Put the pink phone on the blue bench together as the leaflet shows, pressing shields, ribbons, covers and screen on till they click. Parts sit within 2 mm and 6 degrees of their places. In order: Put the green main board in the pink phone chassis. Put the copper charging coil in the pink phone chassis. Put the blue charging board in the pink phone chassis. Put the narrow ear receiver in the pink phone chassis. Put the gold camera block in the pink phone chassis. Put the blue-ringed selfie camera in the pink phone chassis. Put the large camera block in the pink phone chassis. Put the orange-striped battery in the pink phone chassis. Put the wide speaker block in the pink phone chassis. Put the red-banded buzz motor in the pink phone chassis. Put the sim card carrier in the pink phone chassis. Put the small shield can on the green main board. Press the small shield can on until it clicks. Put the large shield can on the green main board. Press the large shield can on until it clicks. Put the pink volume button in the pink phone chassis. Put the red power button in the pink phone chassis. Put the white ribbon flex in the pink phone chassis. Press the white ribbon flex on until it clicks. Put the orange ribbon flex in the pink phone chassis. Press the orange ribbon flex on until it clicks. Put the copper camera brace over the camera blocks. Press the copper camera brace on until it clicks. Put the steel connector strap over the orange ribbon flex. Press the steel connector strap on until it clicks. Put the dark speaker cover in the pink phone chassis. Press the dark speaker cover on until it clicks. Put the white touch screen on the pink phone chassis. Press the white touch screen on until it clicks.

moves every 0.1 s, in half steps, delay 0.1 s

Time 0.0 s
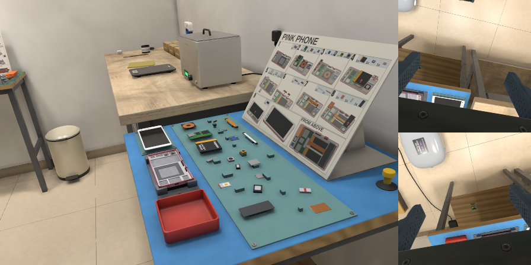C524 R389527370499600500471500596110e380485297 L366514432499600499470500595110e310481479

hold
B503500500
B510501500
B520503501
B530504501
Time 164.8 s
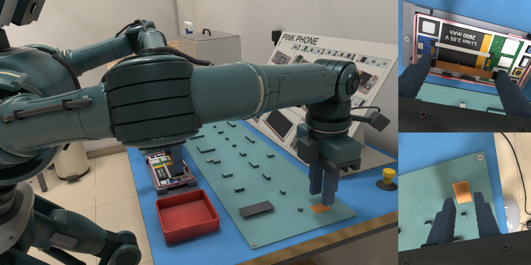C524 R548588370500600501526501404025e487523327 L476586409499600500468499595083e458522482

hold
hold
hold
L500506500500500498500
L500512500500502494500
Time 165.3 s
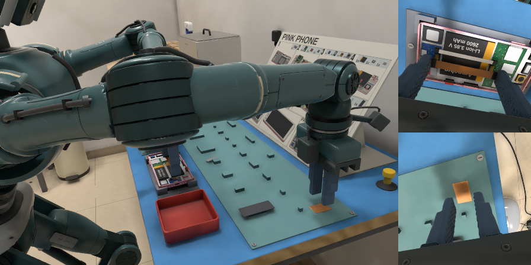C524 R548588370500600501526501404025e487523327 L476587408499600500468500595083e459523481

L500512500
L502510500500500496500
hold
L500504500
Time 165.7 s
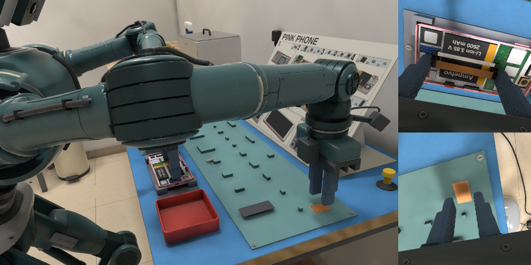C524 R548588370500600501526501404025e487523327 L476589408502600500469501595083e459523481

hold
hold
L500502500502500500510
L500502500502500500505
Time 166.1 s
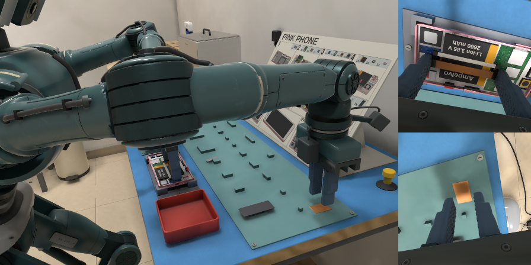C524 R548588370500600501526501404025e487523327 L476590408503600500469501595083e459523481

hold
hold
L500498500
L500494500
L500492500
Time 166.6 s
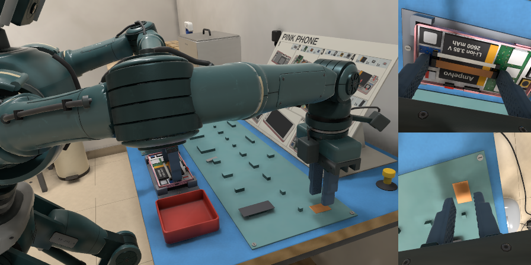C524 R548588370500600501526501404025e487523327 L476589408503600501469500595088e459523481

L500488500
L500486500
hold
hold
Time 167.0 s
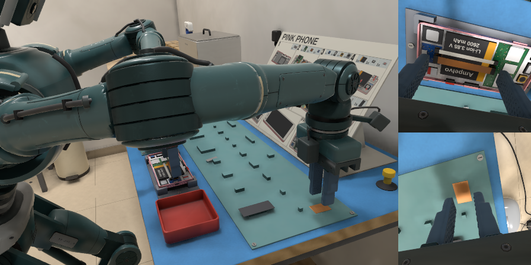C524 R548588370500600501526501404025e487523327 L476587408503600501469500595088e458522481

L500500500
hold
L500500500500500500480
hold
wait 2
